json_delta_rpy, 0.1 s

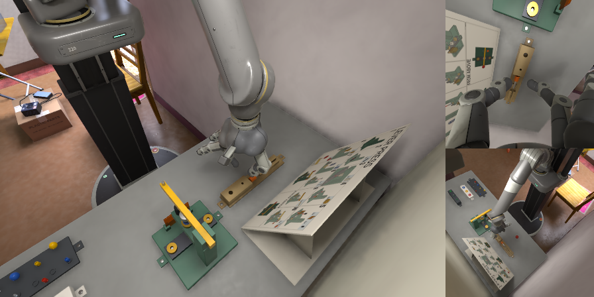R 593 196 141, 0 7 -100, -95 -31 -2, 30, tips 0 -28 176, 30 125 157, 0 25 178, -30 124 157. Camera 860 -82 667, -51 39 -76, 61 79 0

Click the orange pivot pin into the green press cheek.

{"arm": {"position": {"x": -2.0, "y": 8.9, "z": -9.7}, "rotation": {"roll": 1.8, "pitch": 0.8, "yaw": -3.6}, "grip": 0.20}}
